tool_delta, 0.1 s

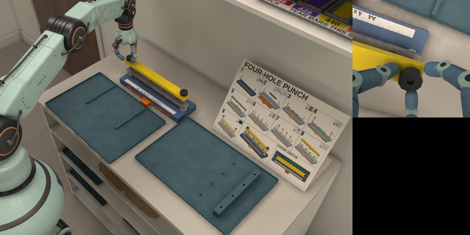R -203 997 1300, 0 100 -1, -58 1 82, 39, tips 0 -27 146, 24 13 146, -24 14 147. Base. Camera 1125, 0 73 69, 100 0 0

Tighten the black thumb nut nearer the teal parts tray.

R500500500500500500501t500500500i500500500 B500500500
